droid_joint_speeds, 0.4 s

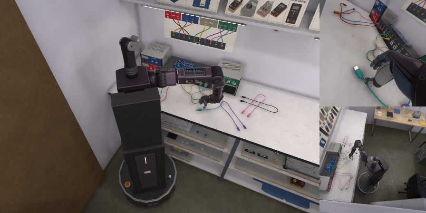R joints 62 98 -141 85 42 35 36, 169 -490 847, -1 14 -99, 98 20 2, 33, tips 13 16 104, 17 63 105, 4 62 105, -10 63 102, -23 64 92. Torso joints 765. Base. Camera -866 -10 2125, 65 -10 -76, -18 -98 -3

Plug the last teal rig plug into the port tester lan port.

[0.03, -0.01, -0.21, 0.27, 1.15, -0.10, -0.70, 0.70, 0.000, 0.013, 0.000, 0.000, -0.015, 0.001, 0.000, -0.011, 0.000, 0.000, -0.013, 0.001, 0.000, -0.010, 0.001, 0.003, 0.000, 0.000, 0.000]
